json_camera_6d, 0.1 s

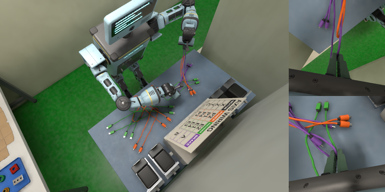R 269 -27 1256, 55 8 83, 50 76 -41, 5. L 323 -388 1276, 12 19 97, -97 -20 16, 5. Base. Camera 1198, -7 -43 -90
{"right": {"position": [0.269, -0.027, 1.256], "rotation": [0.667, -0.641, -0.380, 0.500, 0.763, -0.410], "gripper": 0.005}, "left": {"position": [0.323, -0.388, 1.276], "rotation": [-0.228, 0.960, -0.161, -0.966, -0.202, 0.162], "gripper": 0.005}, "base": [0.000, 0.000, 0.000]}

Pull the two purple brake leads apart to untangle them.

{"right": {"position": [0.270, -0.029, 1.251], "rotation": [0.654, -0.642, -0.401, 0.500, 0.764, -0.408], "gripper": 0.000}, "left": {"position": [0.327, -0.395, 1.272], "rotation": [-0.228, 0.957, -0.179, -0.966, -0.199, 0.166], "gripper": 0.000}, "base": [0.000, 0.000, 0.000]}
